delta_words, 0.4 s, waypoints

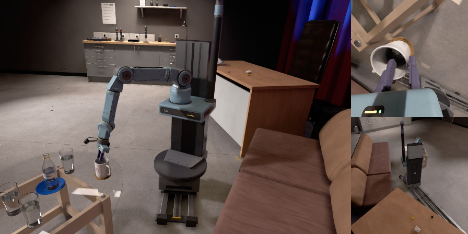R -444 761 1196, -25 95 -20, -58 2 82, 30. Base. Camera 1290, 1 38 93, 100 -3 0

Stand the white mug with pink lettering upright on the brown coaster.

R right 33 up 62 away 24 tipaway 1 B500500500
